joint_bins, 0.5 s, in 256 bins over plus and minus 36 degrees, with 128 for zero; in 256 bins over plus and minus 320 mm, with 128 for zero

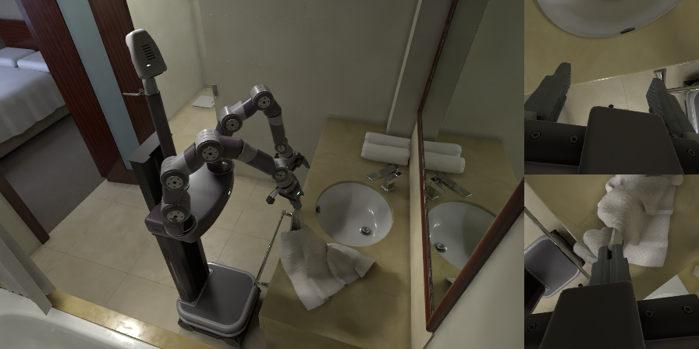R joints -29 11 32 87 0 30 -36, 475 38 1130, 31 17 -94, 87 -44 21, 3. L joints 32 27 21 121 -16 -18 -43, 415 389 1001, 44 18 -88, -38 -85 -36, 91. Torso joints 813. Camera 667 -857 2094, -27 71 -65, 95 32 -4

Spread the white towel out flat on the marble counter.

113 103 110 122 130 131 141 8 160 142 146 124 84 65 101 247 128
